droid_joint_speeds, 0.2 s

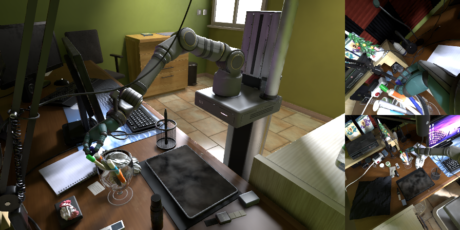R joints 9 62 24 69 115 16 -41, 732 165 172, 41 90 -17, 79 -44 -42, 9, tips 13 28 104, 18 50 105, 4 50 105. Torso joints 512. Camera 799 670 519, -48 -75 -46, -84 54 0

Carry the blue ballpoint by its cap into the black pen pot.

[0.04, 0.00, 0.08, -0.06, -0.27, -0.08, 0.24, 1.00, 0.000, 0.000, 0.000, 0.000, 0.000, 0.000, 0.000, 0.000, 0.000, 0.000]
